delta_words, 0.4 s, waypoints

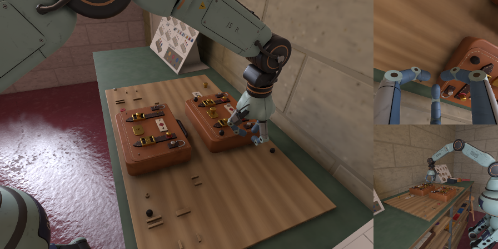R 194 416 470, 8 100 3, -28 -1 96, 23, tips 0 -20 132, 17 9 133, -17 10 132. Base. Camera 503, 2 63 78, 100 -3 0

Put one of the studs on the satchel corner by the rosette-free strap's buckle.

R right 84 down 16 away 10 tipaway 1 ccw 1 tipright 2 close 1t500500500i499500500m500500500 B500500500
